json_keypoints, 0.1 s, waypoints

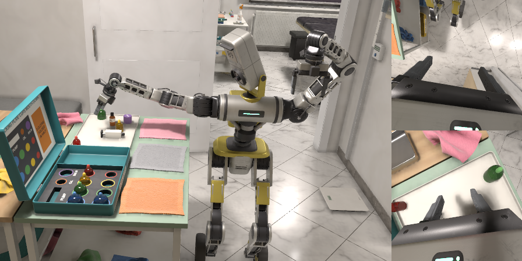R -185 -769 117, -14 -47 -87, -97 22 4, 64. L 287 184 441, 0 0 -100, 0 100 0, 110. Base. Camera 1758 -276 955, -90 1 -43, -1 100 5
{"right": {"points": [-167.8, -712.1, 221.4, -144.1, -777.9, 115.3, -225.5, -759.3, 118.5]}, "left": {"points": [287.4, 184.5, 561.2, 287.5, 249.3, 441.1, 287.4, 119.3, 441.3]}, "base": [0.0, 0.0, 0.000]}

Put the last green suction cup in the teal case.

{"right": {"points": [-229.6, -723.2, 220.1, -215.9, -794.5, 115.8, -293.6, -763.8, 118.1]}, "left": {"points": [287.4, 184.6, 560.0, 287.5, 249.4, 439.9, 287.4, 119.4, 440.1]}}
